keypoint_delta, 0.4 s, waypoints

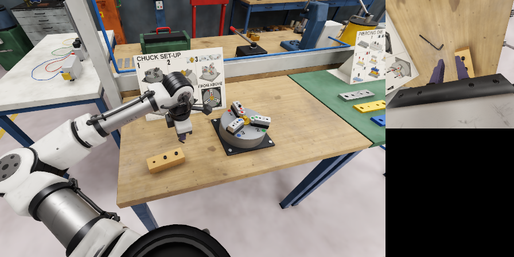R -41 455 416, -2 98 21, 30 20 -93, 27. Base. Head -14 46. Camera 577, 0 72 70, 100 0 0

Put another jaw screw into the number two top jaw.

R446527481482514444521497466 B500500500
